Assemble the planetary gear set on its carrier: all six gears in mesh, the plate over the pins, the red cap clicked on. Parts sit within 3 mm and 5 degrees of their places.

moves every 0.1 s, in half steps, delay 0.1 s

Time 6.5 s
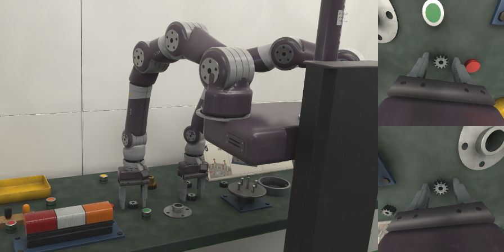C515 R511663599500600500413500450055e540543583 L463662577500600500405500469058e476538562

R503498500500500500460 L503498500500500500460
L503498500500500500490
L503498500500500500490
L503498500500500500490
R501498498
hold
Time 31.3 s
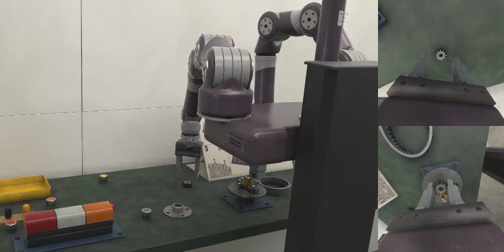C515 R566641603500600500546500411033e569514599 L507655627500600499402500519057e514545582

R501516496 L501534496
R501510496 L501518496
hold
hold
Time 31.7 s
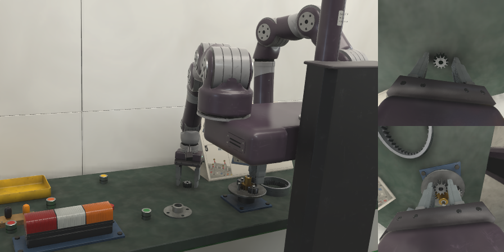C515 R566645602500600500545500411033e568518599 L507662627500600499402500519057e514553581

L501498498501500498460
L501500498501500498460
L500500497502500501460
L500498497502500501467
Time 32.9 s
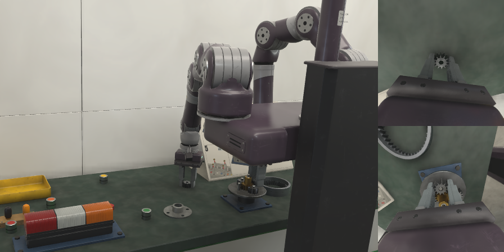C515 R566648603500600500545500411033e567520600 L507662627500600500402500519033e514553581

R500510497500500500509
hold
hold
hold
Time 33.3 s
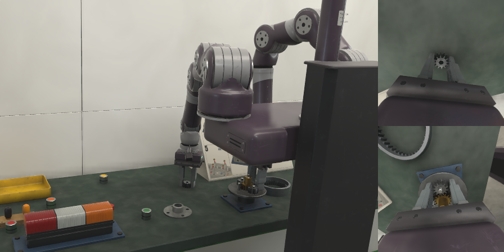C515 R566651602500600500545500411042e567523600 L507662627500600500402500519033e514553581

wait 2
R501466498 L500466497
R503436502502502501500 L502434497
R512430514502508501500 L510410493500504500500
R522446528500514500500 L520414482497510500500
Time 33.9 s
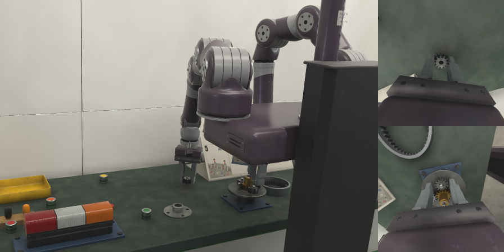C515 R566644603499600500545500411042e568516599 L507656627500600501402500519033e514546581

R535468555498522499500 L537428473498520499500
R547490576498530499489 L553452461498530499500
R552506585498536499500 L560466457498534499500
R553512587500536500500 L563470454497536500500
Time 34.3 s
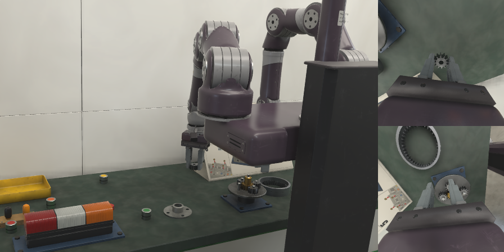C515 R573637613500600500531500405031e577510605 L514642622500600501405500532033e518528581

R553516587502536501500 L565470451500536500500
R552518585502536501500 L565470451500538500500
R548518574501532498500 L562470451498538499500
R540516564501526498500 L562472451498538499500
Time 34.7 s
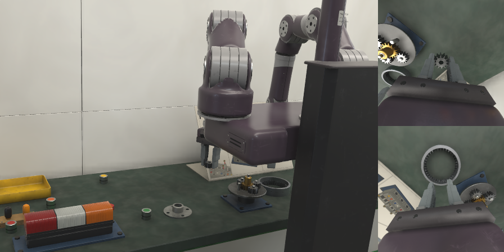C515 R584640632499600499505500400031e589515614 L527636613499600501417499556033e527518578

R523510539501518498500 L562474451498536499500
R510502517 L565474451498536499500
L564480450498536499500
R498498499 L560486452498536499500
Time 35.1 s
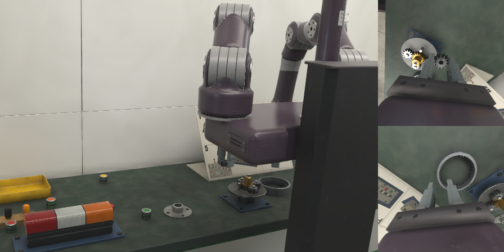C515 R590643641500600499492499400031e594520618 L541631604499600500434499575033e536511573

L549502459498530499500
L537518473498522499500
L522524484501512498500
L507520493501504498500
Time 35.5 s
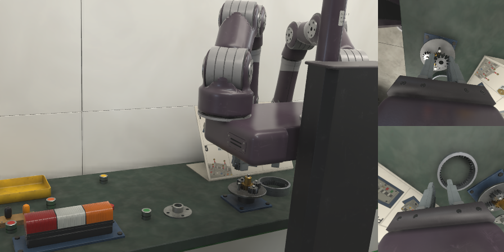C515 R590643641500600500492500400031e594520618 L551632596499600499452500588033e544510571

L501510496
L498504496
hold
hold
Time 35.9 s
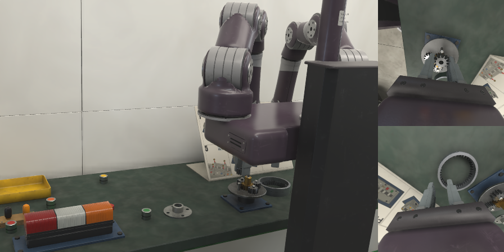C515 R590643642500600500492500400031e594520618 L552635595500600500454500589033e545512571

hold
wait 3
R498496496
hold
hold
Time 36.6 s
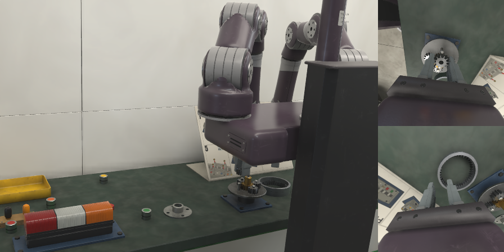C515 R590643642500600500492500400031e594520618 L552635595500600500454500589033e545512571

hold
R499530502 L497516498500502500500
R498560506 L495534496499504502500
R498568506 L496536499
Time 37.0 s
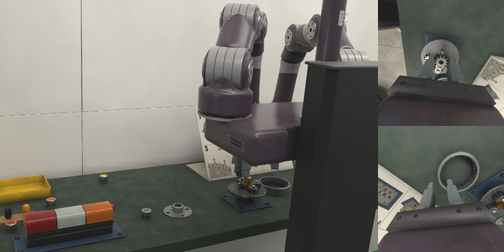C515 R589647642500600499492499400031e594522618 L552637595500600499454500589033e545514572

R500558503 L498526499502500501500
R500538497 L500520497
R500518497 L499516494
R498506496 L498510496
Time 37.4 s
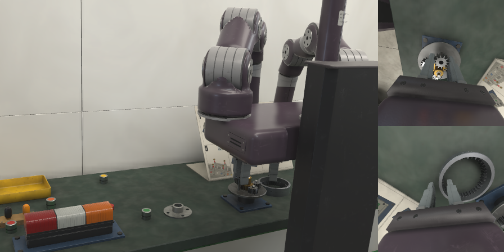C515 R589658643500600499492499400031e594534620 L552644595499600499455500589033e546520573

hold
L501500498
R501498498502502501469
hold
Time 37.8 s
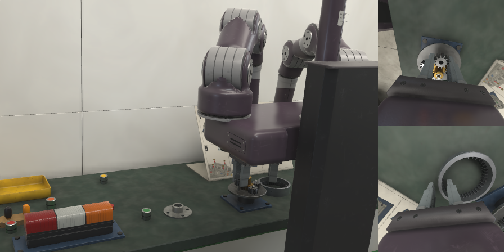C515 R589659643500600500492500400028e594535620 L552645595499600500455500589033e546521574

hold
hold
hold
hold
L501510498
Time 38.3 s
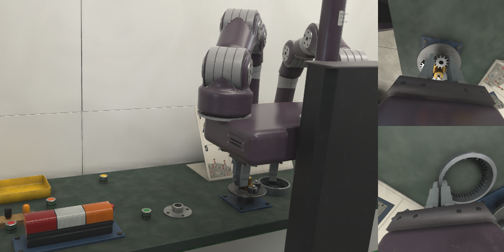C515 R589659643499600500491500400008e594535620 L552645595499600500455500589033e546521574

L501520498
L501522498
L501518498501500498510
R498498499 L501510498501500498509
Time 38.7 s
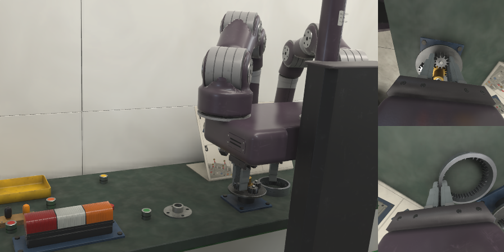C515 R589659643499600500491500400008e594535620 L552649595499600499455500589033e546525574

hold
hold
hold
hold
R498464499 L500466497
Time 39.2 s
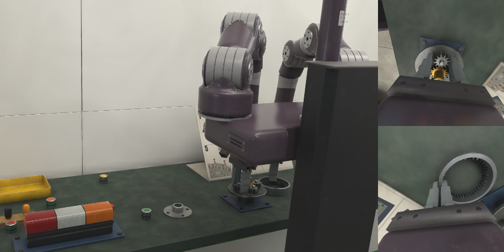C515 R589659643499600500491500400008e594535620 L552650595499600500455500589042e546526575

R498430496 L495436496500498500500
R491404486498500499500 L477434491500492500500
R480390473 L457448484500484500516
R468390462 L431472480501474498500
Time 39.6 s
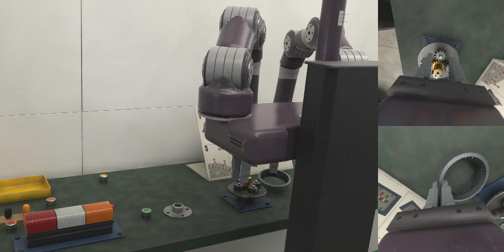C515 R589648642500600502491502400011e593524618 L550640595499600500453500588042e544517573

R458404452496502499500 L412492476500466500500
R449426444496504499500 L406504474500464500500
R441442438 L404506475500464500500
R434464428497504500500 L403510474499464502500
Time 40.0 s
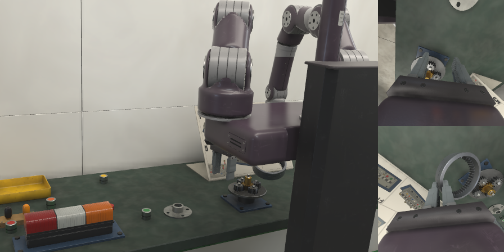C515 R581629634500600502489502401013e588505610 L534637591500600500435500576058e532512573

R430484422 L404510472499462502500
R437498427496502499500 L404510472499462502500
R447506437496502499500 L403510474502462501500
R466540431 L401510473502462501500
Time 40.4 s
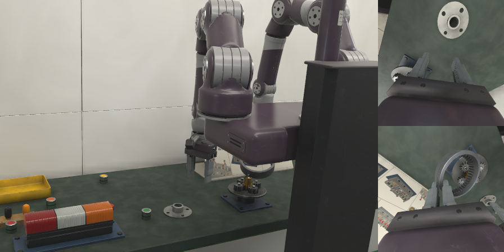C515 R567623623499600505487505401014e578499601 L514640586500600499417501556058e515514572

R496492492500500500500 L520494497500510500500
hold
hold
hold
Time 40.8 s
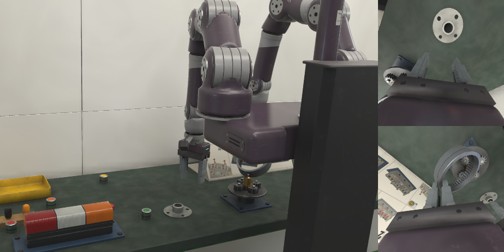C515 R563621623499600508488508401010e576498598 L511640585500600500415500553058e514514572

hold
R502508487496502499500
R498504496
hold
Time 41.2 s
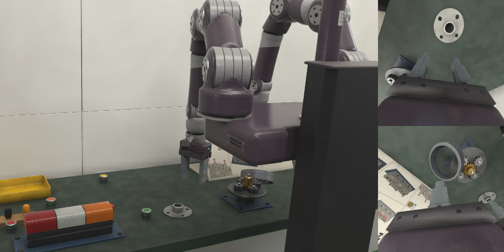C515 R563622622499600506487506401000e576498598 L511640585500600499416500554058e514514572

hold
hold
hold
hold
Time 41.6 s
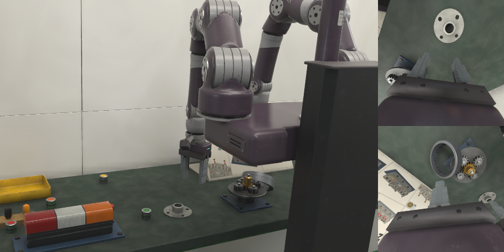C515 R563622622499600506487506401000e576499599 L511640585500600500416500554058e514514572

hold
R500500497500500500540 L496500495500498500500
R506506499493502503540 L473502490500488500500
R510516500486504505540 L445506485500478500500
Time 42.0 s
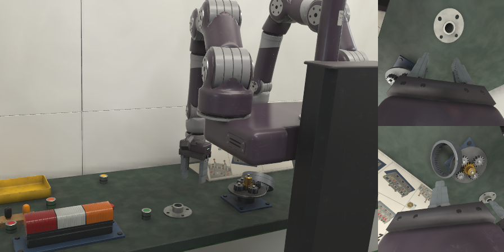C515 R563622622499600506487506401000e576499599 L511640585500600499415500553058e513514572

R513524502481506506535 L422508481500472500500
R512528504477506508500 L412510478500466500500
R513528502476506510500 L409510476500464500500
R514528501476506510500 L409510476502464501500
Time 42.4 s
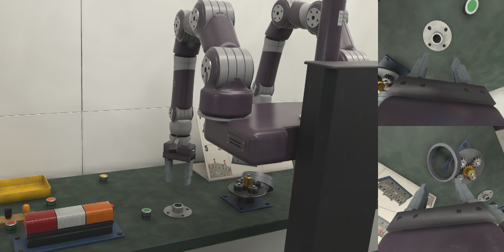C515 R566627623494600493483492402065e580504605 L496642582501600499407501536058e501516569

R517528500477506508500 L408510473502464501500
R516528502477508508500e520542547 L407510475499464502500e460510481
R516528502477508508500 L407510475499464502500e436520469
R516528505474506508500 L404510475500464500500e432518471
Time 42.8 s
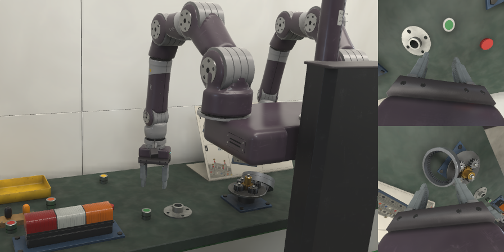C515 R569633623487596476480473406065e585513613 L477644577501600500401501511058e486519563

R516528505475506507500 L407512475500464500500
R516524502478506506500 L409510476500464503500
R514522501479506505500 L418508477500468503500
R512518501482504504500 L429506478499474502500
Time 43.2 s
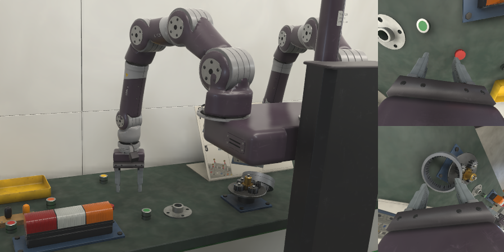C515 R572639624481589459477456413065e590524619 L457647572501600500401501485058e473523556

R507510500490504503500 L457502488499484502500
R506506499496502502500 L482500494499492502500
R503500500 L497498498
hold
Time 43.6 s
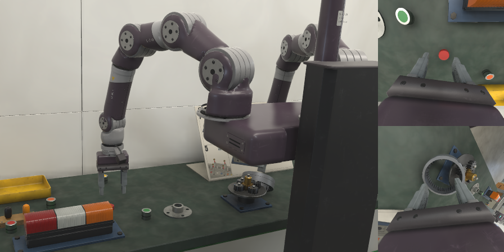C515 R573642625478585452476448418065e593531622 L447648569501600500404501471058e468526552

hold
hold
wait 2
R503500500 L503498500
R504500501 L504498501
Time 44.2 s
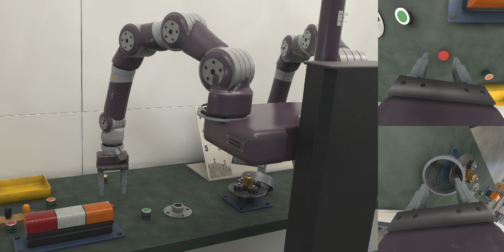C515 R573642625478585452476448418065e593531622 L447648569501600500404500471058e468526552

hold
hold
hold
R496512485494500501500 L489526505
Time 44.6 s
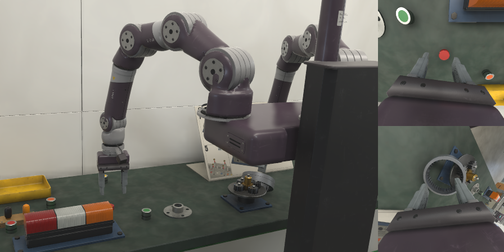C515 R574642625478585452476447418065e593531622 L447648570500600500404500471058e468526552

R492524474487500501500 L479554512
R487532471484502501500 L482564512
R487530473486502502500 L491554506
R494522478489502502500 L499536502
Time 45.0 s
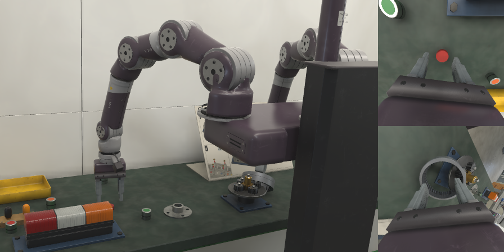C515 R572647621478581446476442422065e592538622 L444657571501600499404501471058e467536553

R499512484494500501528 L501518498502500501460
R500504493497500500500 L501506498502500501460
L501502498502500501460
L501500498502500501490
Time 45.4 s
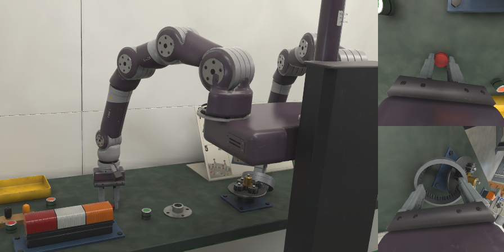C515 R571650618477578441476437426082e591543622 L444663571501600500404501471032e467542553

L501500498500500500490
L501500498500500500490
hold
hold
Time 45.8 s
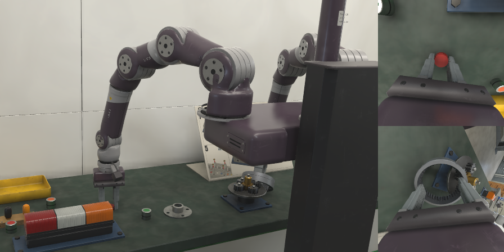C515 R571650618477578441476437426082e591543622 L444663571501600500404501471033e467542553

hold
hold
Re498500506
hold
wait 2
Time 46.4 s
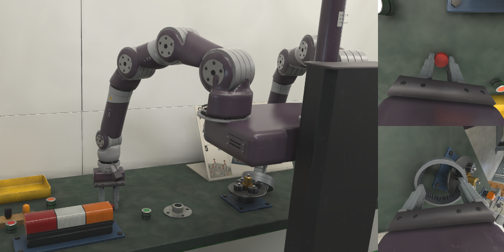C515 R571650618477578441476437426082e591543623 L444663571501600500404501471033e467542553

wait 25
R501494498506500499500
R501486498510500497500
R501478498512500494500
R500474497511500495500
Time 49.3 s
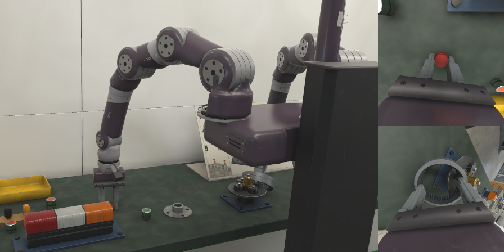C515 R571649618478580445475440424082e591540623 L444663572501600500404500471033e467542553

R501476496510500497500 L501500498
R501482498507500497500
hold
hold
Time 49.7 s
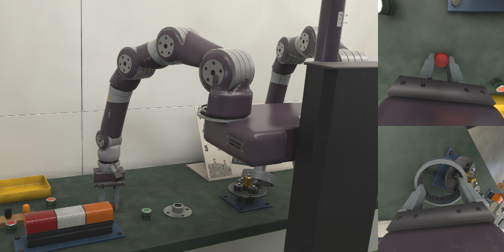C515 R571646618480585451473447419083e589532621 L444663572501600500404501471033e467542553

hold
hold
hold
hold
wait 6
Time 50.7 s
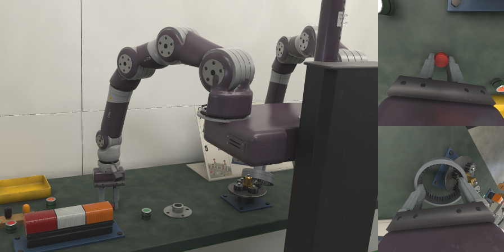C515 R571646618481585451473447419082e589532621 L444663572501600500404501471033e467542553

hold
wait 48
R501478498510498497500 L501468498
R503460500519498494500 L501436496
R504444498527498490500 L498412489
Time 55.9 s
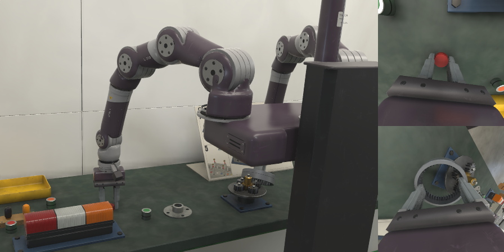C515 R571645618482586453473450418083e588530621 L444661572500600500404500471033e467540553

R504438495530498489500 L497408473
R499434494533498489500 L491412451
R495440489531498488500 L488428432
R486452475527496487500 L484436419
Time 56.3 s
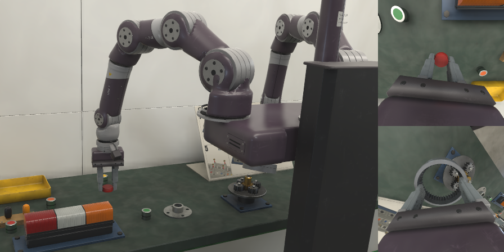C515 R571634618489596474471472409084e585512613 L443643567500600501404500471033e466522548

R476466458521498491500 L482440415
R466478441517498493500 L482442415
R462488433515498493500 L484446419
R464500434512498494500 L486454431
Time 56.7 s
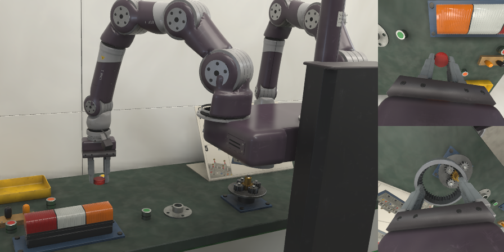C515 R566627611497600492470491405085e576501602 L439630550500600501404500471033e464509536

R471510444510500497500 L490466449
R483526465 L497480473
R492534484502500501500 L503490490
R500526493
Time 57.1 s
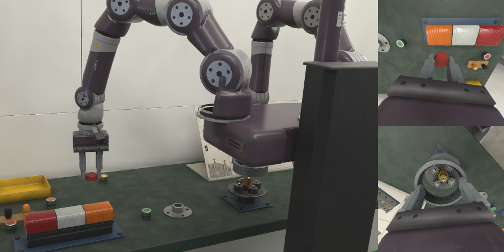C515 R559630600500600500470500404085e566503592 L437623539500600501404500471033e464503528

R501510498
hold
hold
hold
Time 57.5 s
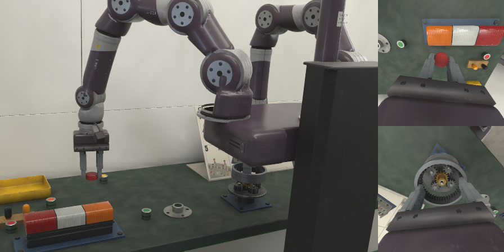C515 R559635599500600500470500404085e566508592 L437623539500600500404500471033e464502528

hold
hold
hold
hold
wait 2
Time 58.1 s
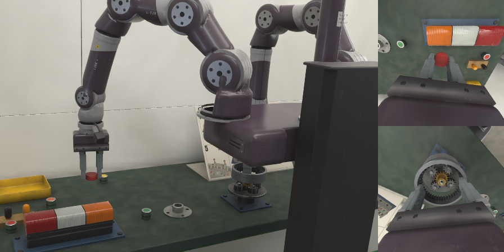C515 R559635599500600500471500404085e566508592 L437623539500600500404500471033e464502528

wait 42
R502512497500498500500
R501526496
R502520494
R502506497
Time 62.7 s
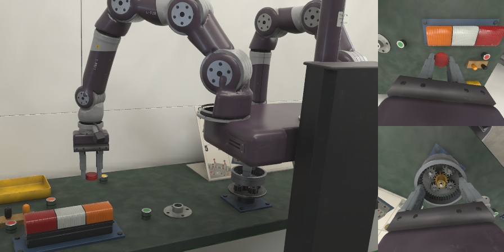C515 R558638599500600500471500404085e565511592 L437623539500600500404500471033e464502528

hold
R503496500
hold
hold
hold
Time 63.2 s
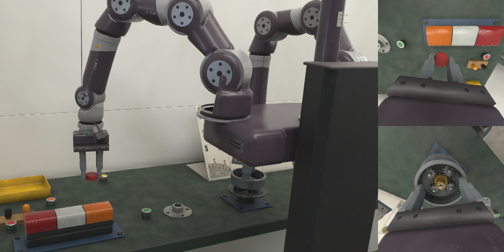C515 R558640599500600500471500404085e565513591 L437623539500600500404500471033e464502528

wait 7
R504498498
R506500499
R506504499
R504508498
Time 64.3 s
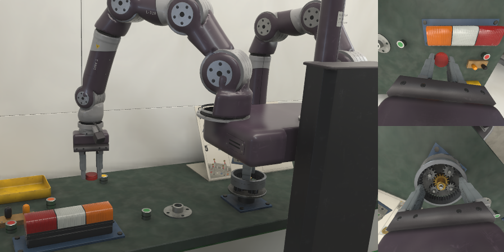C515 R558640599500600500471500404085e565513591 L437623539500600500404500471033e464502528

hold
hold
hold
hold
R504508498
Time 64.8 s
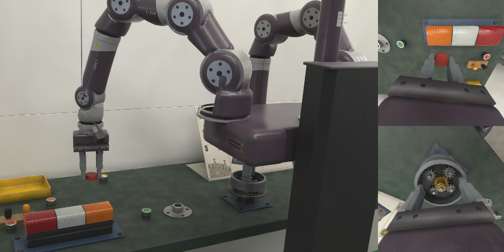C515 R558642599500600500471500404085e565515591 L437623539500600500404500471033e464502528

R503520500500500500490
R504516498500500500490
R504502498500500500490
R501498498502500501493
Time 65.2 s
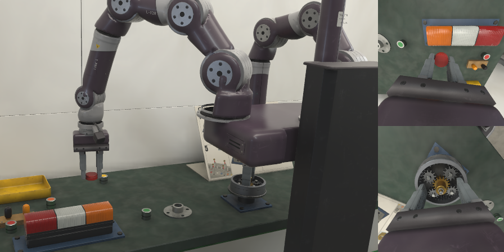C515 R558645599500600500471500404075e565518592 L437623539500600500404500471033e464502528

hold
R504500498
hold
hold
